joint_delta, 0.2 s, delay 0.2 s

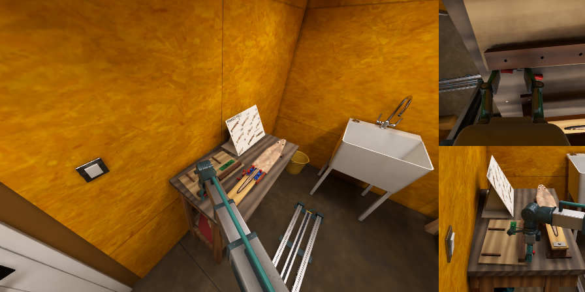R joints -64 88 110 110 0 -88 -18, 350 609 28, 0 0 -100, 99 -14 0, 48. Torso joints 646. Base. Camera 20 226 788, 60 51 -62, 65 -76 0

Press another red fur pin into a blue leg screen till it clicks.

R500500500500500500500488
